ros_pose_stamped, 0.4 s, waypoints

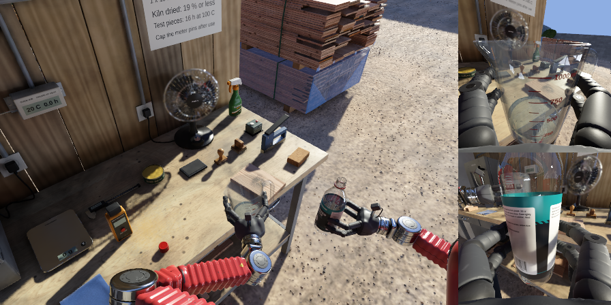R 546 22 1024, 26 97 -1, 97 -26 -1, 65, tips 18 -42 147, 18 39 146, -18 39 146, -18 -42 146. L 543 317 1078, 99 11 2, 11 -99 11, 114, tips 18 63 148, 18 -67 148, -18 -60 147, -18 60 147. Camera -101 345 1822, 77 3 -64, 5 -100 0
right_pose: {position: {x: 0.5457, y: 0.0218, z: 1.0241}, orientation: {x: -0.564, y: -0.430, z: -0.557, w: 0.432}}
right_gripper: {position: 0.0651}
right_thumb: {thumb_x: 0.0184, thumb_y: -0.0423, thumb_z: 0.1465}
right_index: {index_x: 0.0184, index_y: 0.0388, index_z: 0.1462}
right_middle: {middle_x: -0.0184, middle_y: 0.0391, middle_z: 0.1463}
right_ring: {ring_x: -0.0184, ring_y: -0.0416, ring_z: 0.1464}
left_pose: {position: {x: 0.5427, y: 0.3175, z: 1.0785}, orientation: {x: -0.698, y: -0.076, z: -0.712, w: 0.002}}
left_gripper: {position: 0.1140}
left_thumb: {thumb_x: 0.0184, thumb_y: 0.0633, thumb_z: 0.1479}
left_index: {index_x: 0.0184, index_y: -0.0667, index_z: 0.1481}
left_middle: {middle_x: -0.0184, middle_y: -0.0604, middle_z: 0.1470}
left_ring: {ring_x: -0.0184, ring_y: 0.0603, ring_z: 0.1468}

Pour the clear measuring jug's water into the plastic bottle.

right_pose: {position: {x: 0.5524, y: 0.0187, z: 1.0265}, orientation: {x: -0.539, y: -0.448, z: -0.581, w: 0.414}}
right_gripper: {position: 0.0507}
right_thumb: {thumb_x: 0.0184, thumb_y: -0.0299, thumb_z: 0.1446}
right_index: {index_x: 0.0184, index_y: 0.0153, index_z: 0.1413}
right_middle: {middle_x: -0.0184, middle_y: 0.0139, middle_z: 0.1406}
right_ring: {ring_x: -0.0184, ring_y: -0.0146, ring_z: 0.1413}
left_pose: {position: {x: 0.4934, y: 0.2703, z: 1.1006}, orientation: {x: -0.699, y: 0.007, z: -0.698, w: -0.157}}
left_gripper: {position: 0.0988}
left_thumb: {thumb_x: 0.0184, thumb_y: 0.0461, thumb_z: 0.1497}
left_index: {index_x: 0.0184, index_y: -0.0457, index_z: 0.1531}
left_middle: {middle_x: -0.0184, middle_y: -0.0311, middle_z: 0.1479}
left_ring: {ring_x: -0.0184, ring_y: 0.0296, ring_z: 0.1478}
